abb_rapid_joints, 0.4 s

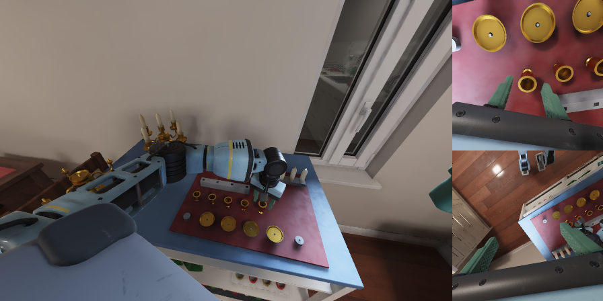R joints 138 34 -67 109 127 -115 88, 334 -147 480, 0 0 -100, 0 100 0, 110. L joints 96 21 -87 79 77 -85 53, 543 97 77, 0 0 -100, 10 99 0, 51. Torso joints 451. Base. Head 30 36. Camera 162 44 591, 70 40 -59, 50 -87 0
T_ROB_R: MoveAbsJ [138.4,34.3,-67.3,109.3,127.1,-114.9,88.3], vmax, fine, tool0;
T_ROB_R: g_MoveTo 110.0;
T_ROB_L: MoveAbsJ [96.4,20.8,-87.0,79.4,76.8,-85.4,52.8], vmax, fine, tool0;
T_ROB_L: g_MoveTo 50.8;
Set_torso [451.2];
Set_base [0.0,0.0,0.0];
Set_head [30.1,36.4];

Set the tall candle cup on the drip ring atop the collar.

T_ROB_R: MoveAbsJ [138.5,34.3,-67.3,109.3,127.1,-114.9,88.3], vmax, fine, tool0;
T_ROB_L: MoveAbsJ [95.3,20.7,-88.8,78.5,75.7,-82.5,52.7], vmax, fine, tool0;
